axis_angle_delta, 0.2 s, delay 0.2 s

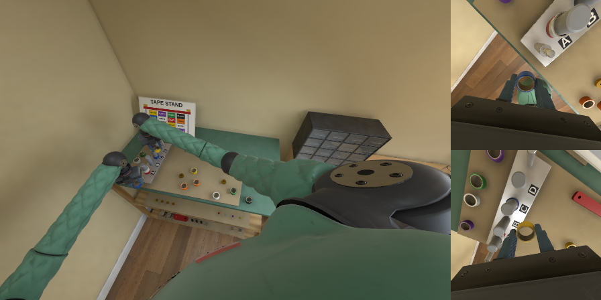R 852 28 964, -1 0 -100, 0 -100 0, 37. L 702 187 913, 0 0 -100, -14 -99 0, 37. Base. Camera 133 -35 1658, 56 -32 -77, -50 -87 1

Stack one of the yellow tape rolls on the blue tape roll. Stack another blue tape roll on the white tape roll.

right position: 4.2 3.1 1.3; rotation: 0.30 -0.95 0.06 0.4; gripper: 3.0
left position: 0.0 0.0 0.0; gripper: 2.9
base: 0.0 0.0 0.0
